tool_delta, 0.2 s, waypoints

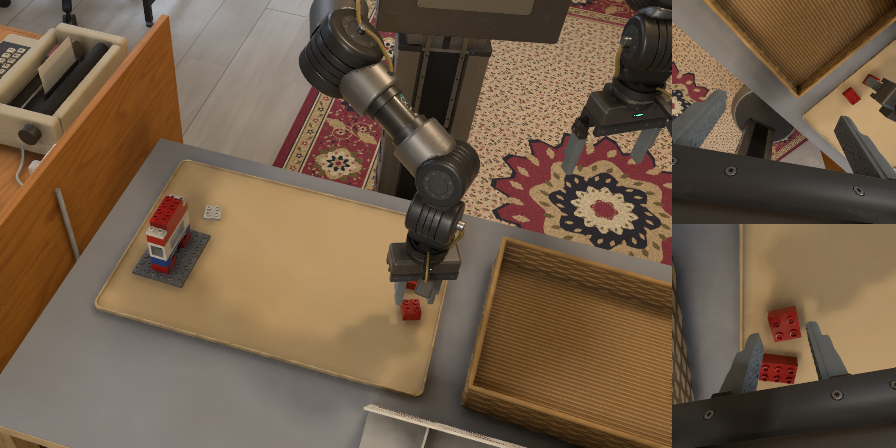R 205 1031 766, 0 100 1, -100 0 -9, 44. L 459 753 833, 0 100 0, -96 0 -28, 110. Camera 1087, 5 74 67, 100 -7 0

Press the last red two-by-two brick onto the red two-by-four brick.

R499500500500500500500 L500499500
